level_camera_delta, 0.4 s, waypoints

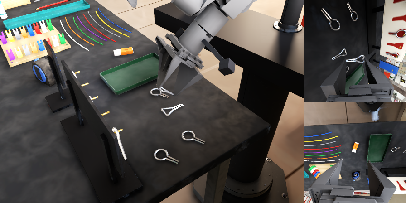R -82 287 795, -18 98 -11, 42 -2 -91, 75. L 18 383 491, -66 72 -19, -66 -69 -30, 54. Camera 453, -4 65 76, 100 5 0

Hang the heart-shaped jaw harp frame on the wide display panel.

R500500500500500500500 L455451422470485549490
